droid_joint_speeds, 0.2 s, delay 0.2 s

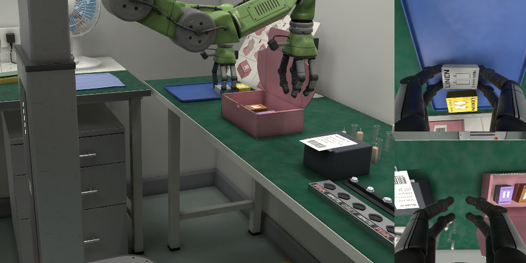R joints 2 -12 63 62 60 -147 -33, 497 -209 912, 0 0 -100, -2 100 0, 21, tips 19 -19 147, 18 18 146, -18 18 147, -18 -18 146. L joints 18 11 46 28 31 -101 -83, 550 354 775, 0 1 -100, 10 99 1, 65, tips 19 40 147, 18 -40 147, -18 -40 147, -18 41 147. Torso joints 737. Base. Camera -285 -1436 1281, 36 88 -32, 93 -37 2

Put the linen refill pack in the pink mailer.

[0.00, -0.01, -0.01, 0.01, 0.00, 0.01, -0.01, 0.83, 0.000, 0.000, 0.000, 0.000, 0.000, 0.000, 0.000, 0.000, 0.000, 0.000, 0.000, 0.000, 0.00, -0.23, 0.47, 0.13, 0.24, -0.51, 0.23, 0.63, 0.000, -0.006, 0.000, 0.000, 0.006, -0.003, 0.000, 0.008, -0.004, 0.000, -0.006, -0.003, 0.003, 0.000, 0.000, 0.00]
